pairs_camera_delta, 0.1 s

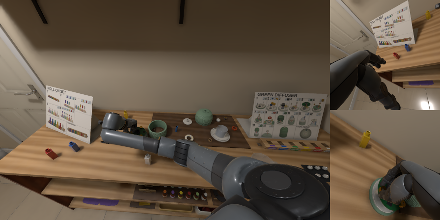R -217 139 714, 1 79 61, 34 -58 74, 8, tips 17 35 124, 25 62 125, 6 58 125, -14 42 56. L -548 207 255, -1 79 61, 43 56 -71, 96, tips 17 13 122, 29 -106 123, 6 -107 125, -18 -107 121. Base. Head -25 38. Camera 612, 0 -79 -62

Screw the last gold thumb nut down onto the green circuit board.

R: position x=+1 y=+0 z=+0 rotation rx=+0.0 ry=+0.4 rz=+0.3 grip=-8 thumb thumb_x=+1 thumb_y=+6 thumb_z=-2 index index_x=+0 index_y=-3 index_z=-1 middle middle_x=+0 middle_y=-2 middle_z=-1 ring ring_x=+0 ring_y=+0 ring_z=+0 | L: position x=+0 y=+0 z=+0 | base forward=+0 left=+0 turn_left=+0.0 | head pan=+0.1 tilt=+0.0
